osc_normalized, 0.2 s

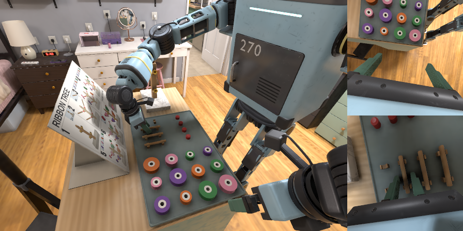R 469 -156 23, -43 5 -90, 17 99 -2, 28. L 395 316 191, -9 -36 -93, -97 26 0, 110. Base. Camera 637 368 530, -39 -68 -62, -88 47 4

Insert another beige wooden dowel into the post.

[-0.005, 0.002, -0.003, 0.000, 0.000, 0.000, 0.49, 0.000, 0.000, 0.000, 0.000, 0.000, 0.000, -1.00, 0.000, 0.000, 0.000]
